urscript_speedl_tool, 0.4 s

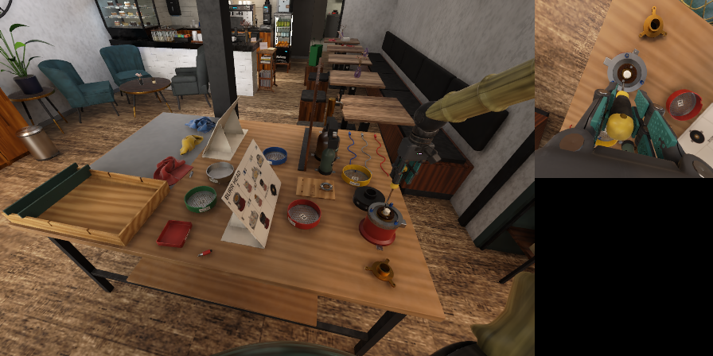R 488 515 625, 0 100 0, -100 0 1, 31. Base. Head -16 40. Camera 818, 0 64 77, 100 0 0

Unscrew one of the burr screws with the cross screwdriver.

speedl(in_tool([-0.003, 0.008, 0.003, -0.01, 0.00, 2.11]), a=5)
rq_move(254)
set_base([0.000, 0.000, 0.000])
set_head([0.00, 0.00])
